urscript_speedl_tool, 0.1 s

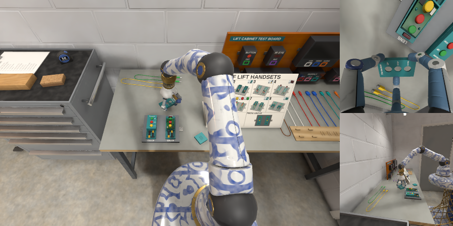R -7 727 578, -1 100 0, -100 -1 -4, 64, tips 0 -38 146, 34 18 146, -38 22 146. Base. Camera 795, 0 82 58, 100 0 0

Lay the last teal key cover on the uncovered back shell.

speedl(in_tool([0.125, 0.003, -0.002, 0.01, -0.02, -1.45]), a=5)
rq_move(167)
set_thumb([0.000, 0.000, 0.000])
set_index([-0.005, 0.011, 0.009])
set_middle([0.000, 0.000, 0.000])
set_base([0.000, 0.000, 0.00])
